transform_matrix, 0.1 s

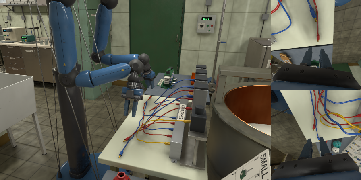R 356 -188 138, -1 -37 -93, 100 -1 0, 27. L 334 304 102, 14 35 -93, -93 37 0, 27. Base. Camera 639 -951 584, -29 88 -37, 95 32 0
right matrix: 0.003 1.000 -0.006 0.356 0.929 -0.005 -0.370 -0.188 -0.370 -0.004 -0.929 0.138; gripper: 0.027
left matrix: -0.345 -0.928 0.139 0.334 -0.859 0.373 0.352 0.304 -0.379 0.002 -0.925 0.102; gripper: 0.027
base: 0.000 0.000 0.000

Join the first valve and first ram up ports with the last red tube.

right matrix: 0.133 0.990 -0.057 0.353 0.919 -0.144 -0.366 -0.200 -0.370 -0.004 -0.929 0.105
left matrix: -0.245 -0.964 0.100 0.332 -0.895 0.265 0.358 0.304 -0.372 -0.002 -0.928 0.080
